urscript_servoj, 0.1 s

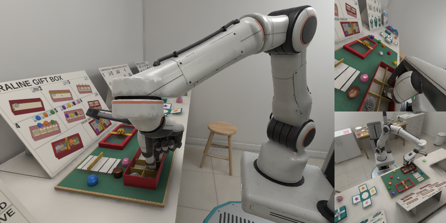R joints -50 23 91 -71 119 99, 468 278 42, 3 -10 -99, 10 -99 11, 2, tips 22 49 176, 22 84 178, 9 61 105, -14 56 92, -31 57 83. Torso joints 323. Base. Camera 280 673 358, 34 -88 -33, -93 -37 3
servoj([-0.8708, 0.4076, 1.5910, -1.2386, 2.0848, 1.7293])
rq_move(252)
set_thumb([0.022, 0.049, 0.176])
set_index([0.022, 0.084, 0.178])
set_middle([0.009, 0.061, 0.105])
set_ring([-0.014, 0.056, 0.092])
set_little([-0.031, 0.057, 0.083])
set_torso([0.323])
set_base([0.000, 0.000, 0.0000])

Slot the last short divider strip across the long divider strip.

servoj([-0.8698, 0.3993, 1.5820, -1.2524, 2.1063, 1.7074])
rq_move(250)
set_index([0.022, 0.084, 0.177])
set_middle([0.008, 0.061, 0.105])
set_ring([-0.014, 0.057, 0.093])
set_little([-0.030, 0.056, 0.083])
